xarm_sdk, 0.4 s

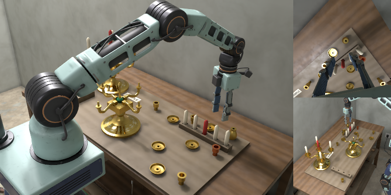R 670 -110 937, 0 1 -100, -42 -91 0, 56. Base. Camera -275 -616 1613, 62 60 -51, 70 -71 1
arm.set_servo_cartesian([670.4, -110.3, 936.8, -179.8, 0.4, -24.7])
arm.set_gripper_position(346)
base.move(0.0, 0.0, 0.0)

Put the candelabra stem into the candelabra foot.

arm.set_servo_cartesian([704.7, -161.1, 899.7, -179.9, -0.1, -15.3])
base.move(-0.2, 0.1, 0.0)
